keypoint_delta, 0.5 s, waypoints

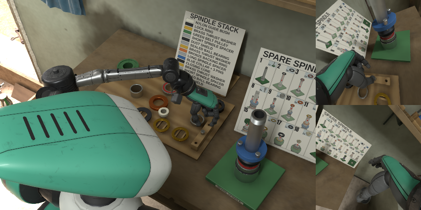R 430 645 445, 1 100 2, 59 -2 81, 96, tips 15 -12 123, 21 106 124, 4 106 125, -13 107 122, -28 104 102. L 106 941 764, 1 99 -14, -100 2 6, 14, tips 15 -26 124, 15 -68 126, 6 -43 74, -10 -40 66, -21 -39 60. Base. Camera 1050, -4 74 67, 100 5 0

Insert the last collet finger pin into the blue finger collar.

R500500500 L497510528495497487504497487t500500500i500500500m500500500r500500500l500500499 B500500500
